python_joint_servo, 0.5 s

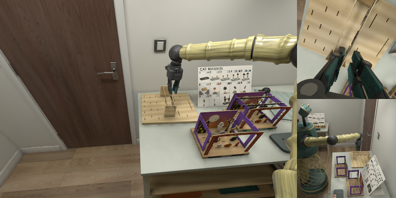R joints 121 43 52 93 -67 -75 38, 800 -279 202, -2 -1 -100, 4 -100 0, 19. Torso joints 612. Base. Camera 136 -15 673, 78 -13 -61, -16 -99 0
arm.servo_j([2.118, 0.742, 0.910, 1.631, -1.172, -1.315, 0.661])
arm.gripper.move(0.019)
torso.move(0.612)
base.move(0.000, 0.000, 0.000)

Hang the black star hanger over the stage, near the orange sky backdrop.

arm.servo_j([2.028, 0.627, 0.899, 1.482, -1.149, -1.246, 0.776])
